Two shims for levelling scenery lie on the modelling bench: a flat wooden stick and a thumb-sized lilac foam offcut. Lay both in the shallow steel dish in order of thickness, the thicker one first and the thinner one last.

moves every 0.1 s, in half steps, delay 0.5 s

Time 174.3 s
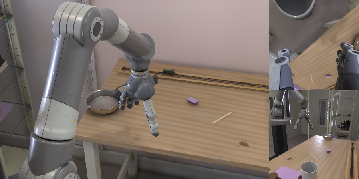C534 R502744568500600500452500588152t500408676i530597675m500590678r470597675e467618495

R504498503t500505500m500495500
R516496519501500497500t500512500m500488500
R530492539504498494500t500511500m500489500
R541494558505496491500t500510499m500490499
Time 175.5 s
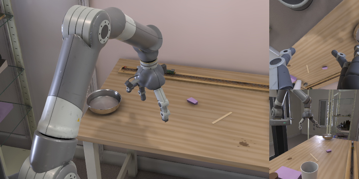C534 R515743584507600504449500586122t500424676i530624657m500570678r470624657e471625504

R554510572510492489500t500503500i500501500m500501500r500501500
R554512572510492489500i500501499r500501499
R553516572511492490500
R552520571509492491500
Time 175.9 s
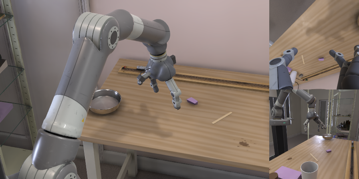C534 R527743600515598509444501583107t500432676i530624657m500562678r470624657e476634513

R553524568508492489500
R552530566508494489500
R544536559507496492500
R532542543506496495500
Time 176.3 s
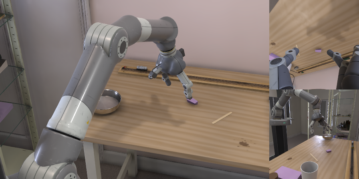C534 R539745615522596516439501579098t500436676i530624657m500558678r470624657e481646522

R518538524
R510520511
hold
R500500500
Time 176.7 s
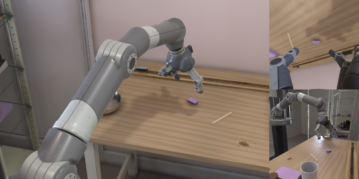C534 R552751632527594522435501576102t500437676i530624657m500561678r470624657e488671532

hold
hold
R500502500t500501500m500499500
R500510500t500510500m500491500
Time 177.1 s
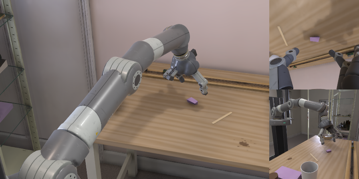C534 R556758637528593524434500575102t500437676i530624657m500561678r470624657e489680534

R500520500t500512500m500488500
R501524502m500488500
R500522500t500506500m500488500
R500522500t500504500m500488500
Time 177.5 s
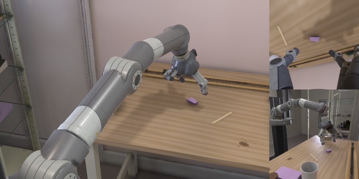C534 R556758637528593525434500575102t500437676i530624657m500561678r470624657e489680534

R500522500t500507500m500495500
R500524500t500510500m500496500
R498522501t500505499i500498502m500491499r500498502
R498522501t500502500i500501500m500498500r500501500
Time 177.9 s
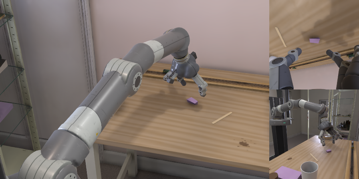C534 R556762637528593525434500575079t500447676i530624657m500549678r470624657e489682534

R501522502t500505499i500500501m500495499r500500501
R500524500t500503500i500501500m500503500r500501500
R500522500t500503500
R500520500
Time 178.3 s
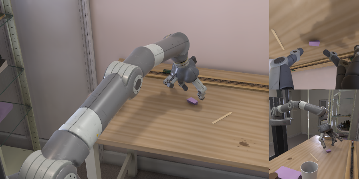C534 R556767637528593525434500575065t500453676i530624657m500541678r470624657e490684535

R500518500
R500512500
hold
hold
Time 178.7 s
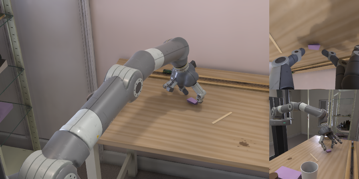C534 R555772637528593525434500575055t500458676i530625657m500536677r470625657e490687535

hold
hold
R502502499
R502504499t500504500m500496500
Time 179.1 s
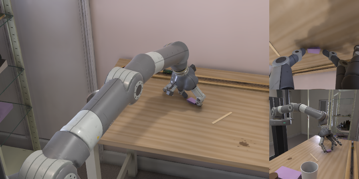C534 R555776637528593525434500575057t500459676i530625657m500539678r470625657e490690535

Rt500512500m500489500
Rt500512500m500489500
Rt500512500m500489500
Rt500501500i500499501m500498500r500499501
Rt500501499i500494505m500495498r500494505
Ri500493506r500493506
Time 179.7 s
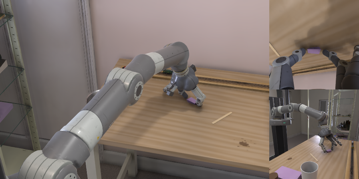C534 R556776637528593525434500575053t500461676i530625657m500537678r470625657e490690535

Rt500505499i500492506m500493499r500492506
Rt500506499i500492506r500492506
Ri500492506r500492506
Ri500492505r500492505
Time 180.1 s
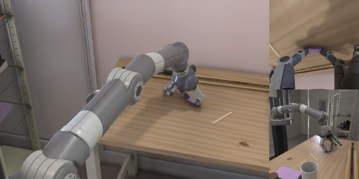C534 R556776637528593525434500575039t500469676i530624657m500530678r470624657e490690535

R500496500i500493504m500494498r500493504
R498476501
R493454499500502500500
R470440497500512500500
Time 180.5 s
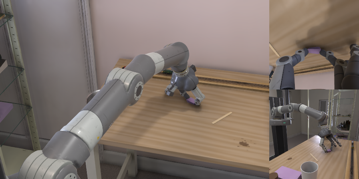C534 R556776637528593525434500575036t500469676i530614665m500529678r470614665e490690535

R446440495500522500500
R433448494500528500500
R429460492498530501500
R428470493498532501500
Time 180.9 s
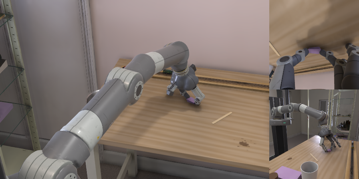C534 R556774638528593525434500575035t500470676i530607670m500528678r470607670e490689535

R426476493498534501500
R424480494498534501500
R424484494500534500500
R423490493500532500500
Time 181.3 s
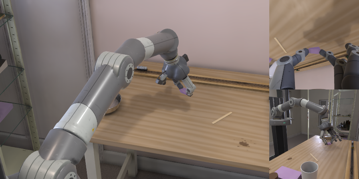C534 R544761636532592520448499585034t500470676i530606670m500527677r470606670e479671536

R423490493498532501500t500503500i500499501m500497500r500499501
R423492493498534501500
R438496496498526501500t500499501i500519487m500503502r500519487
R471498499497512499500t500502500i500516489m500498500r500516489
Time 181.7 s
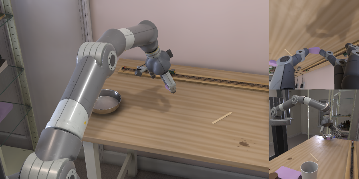C534 R529756635535593512468499595034t500470676i530606670m500527677r470606670e470667538

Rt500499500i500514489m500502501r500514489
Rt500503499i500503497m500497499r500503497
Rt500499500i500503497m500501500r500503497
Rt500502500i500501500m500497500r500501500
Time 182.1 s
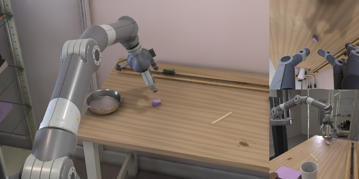C534 R510754634537593502496499600025t500474675i530607670m500522677r470607670e456666540

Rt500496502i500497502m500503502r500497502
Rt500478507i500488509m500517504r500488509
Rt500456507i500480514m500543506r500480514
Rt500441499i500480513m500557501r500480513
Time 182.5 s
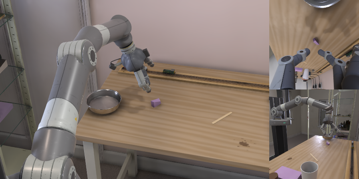C534 R508754634538593500499500600024t500475675i530623658m500522677r470623658e456667541

Rt500452494i500480511m500547496r500480511
Ri500485507m500527494r500485507
Ri500491504m500513496r500491504
Rt500496498i500496502r500496502
Ri500496501m500500499r500496501
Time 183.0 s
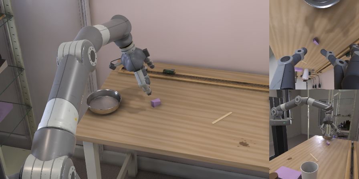C534 R508754634538593500499500600062t500456682i530613666m500541683r470613666e456667541

R502498499501496502500t500507499i500488501m500490500r500488501
R506498499500492504500t500511499i500487500m500488500r500487500
R508498498499490507500t500510499i500489499m500489499r500489499
R506500499500488509500t500508499i500490499m500489499r500490499
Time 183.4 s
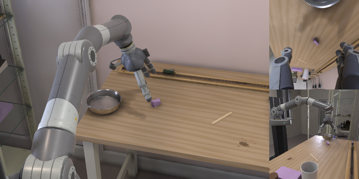C534 R508754634538593500499500600152t500410677i530592677m500588679r470592677e456667541

R504502500500486509500t500507500i500488500m500489500r500488500
R504502500499488507500t500506500i500487500m500488500r500487500
R504502500499488507500t500507500i500487500m500487500r500487500
R504502500499488507500t500508500i500488500m500488500r500488500
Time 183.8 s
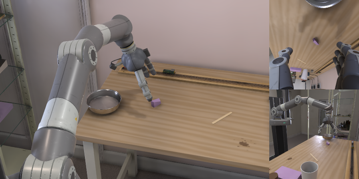C534 R509753634536593501496500600141t500417676i530580679m500581679r470580679e457666540

R506502499499488507500t500509499i500487500m500488500r500488500
R504504500499488507500t500509499i500489500m500489500r500489500
R503504501499488507500t500510500i500495500m500495500r500495500
R504502500499488507500t500511500i500497500m500496500r500497500
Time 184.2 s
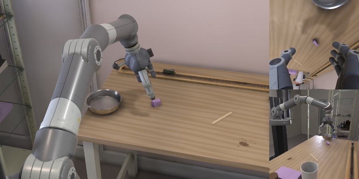C534 R510754634530595504486500599118t500426676i530566678m500567678r470566678e461665539

R504502498499486507500t500512500
R505504497497486508500t500500501m500499500
R506502499497488508500t500502500i500497500m500497500r500497500
R505504502498488505500t500505500i500499500m500499500r500499500
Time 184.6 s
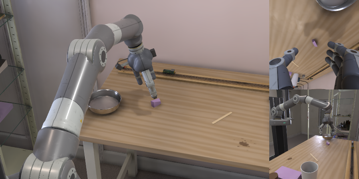C534 R511755634525597506477500597093t500435676i530551678m500552678r470551678e464665538

R504502500498488505500t500504499
R503502501497488508500t500505500i500501500
R503504501497488508500t500502500i500499500m500499500r500499500
R504504500496488506500t500502500i500501500m500501500r500501500
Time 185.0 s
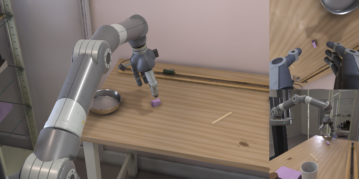C534 R512755634518598506466500594081t500444676i530548678m500548678r470548678e469666538

R504502500496488506500
R504504500496488506500
R505504502496488506500
R504504500496488506500
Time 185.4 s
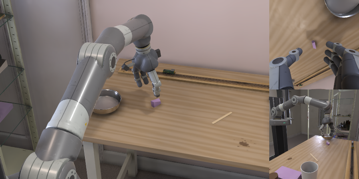C534 R512756634513599506458500591076t500448676i530547678m500547678r470547678e472669538

R504504500496488506500
R503504501498486505500
R502504499500486504500
R504504498501488502500
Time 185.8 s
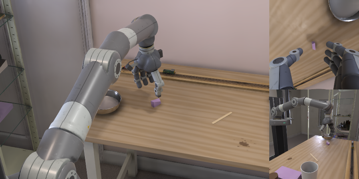C534 R513757634508600504449500586075t500450676i530547678m500548678r470548678e475674539

R504506500501488502500
R503508501501488502500
R503506501500492500500
hold
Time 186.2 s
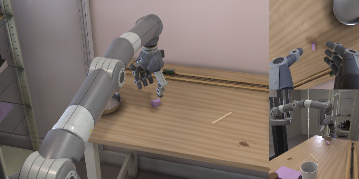C534 R514758634503600503440499580075t500450676i530548678m500548678r470548678e478683540

hold
hold
hold
R502510499500502500500t500506500i500494500m500494500r500494500
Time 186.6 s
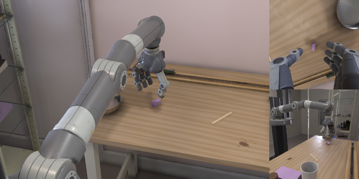C534 R515759634501600503433498575075t500450676i530548678m500548678r470548678e478684540

R502518499t500512500i500488500m500488500r500488500
R502522499500504500500t500512500i500488500m500488500r500488500
R503520501t500512500i500488500m500488500r500488500
R503520501500504500500t500512500i500488500m500488500r500488500
R503520501500504500500t500504500i500499500m500498500r500498500
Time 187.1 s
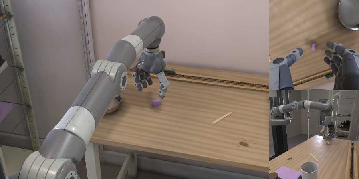C534 R515759634501600503433498574075t500450676i530547678m500548678r470548678e478685540

R502522499500504500500t500504499i500498500m500498500r500498500
R502522499t500503500i500497500m500497500r500497500
R503522501t500505500i500495500m500495500r500495500
R500522500i500496500m500496500r500496500
